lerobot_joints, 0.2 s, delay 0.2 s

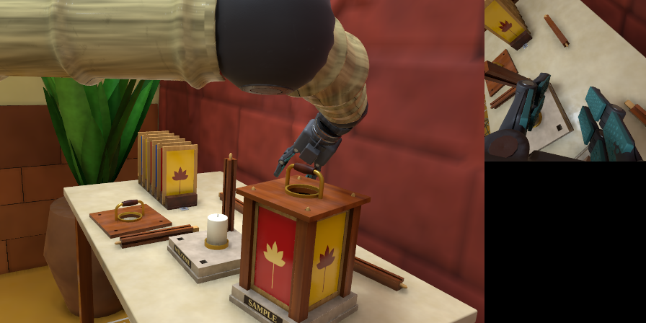R joints 95 47 73 89 129 54 -12, 827 -155 970, 1 63 -77, 61 -61 -50, 52. Torso joints 688. Base. Camera 223 -915 1233, 50 83 -24, 86 -51 5
{"j1.pos": 95.0, "j2.pos": 47.4, "j3.pos": 72.9, "j4.pos": 89.3, "j5.pos": 129.5, "j6.pos": 53.9, "j7.pos": -12.3, "grip.pos": 47, "t1.pos": 687.9, "forward.pos": 0.0, "left.pos": 0.0, "turn_left.pos": 0.0}

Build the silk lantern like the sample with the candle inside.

{"j1.pos": 95.9, "j2.pos": 45.9, "j3.pos": 69.9, "j4.pos": 84.1, "j5.pos": 132.4, "j6.pos": 55.6, "j7.pos": 0.5, "grip.pos": 47, "t1.pos": 687.9, "forward.pos": 0.1, "left.pos": 0.0, "turn_left.pos": 0.0}
